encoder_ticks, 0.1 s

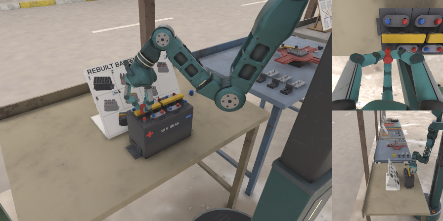R joints -45 11 124 12 -96 167, 330 280 222, 0 0 -100, -45 -89 0, 15, tips 0 -15 151, 14 8 151, -15 8 151. Torso joints 828. Base. Camera -262 576 664, 68 -45 -57, -55 -84 1
1539,2170,3460,2184,953,3949,15,0,-15,151,14,8,151,-15,8,151,828,0,0,2048

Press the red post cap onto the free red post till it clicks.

1539,2153,3449,2183,981,3943,31,0,17,129,-24,-13,116,23,-15,116,828,0,0,2048
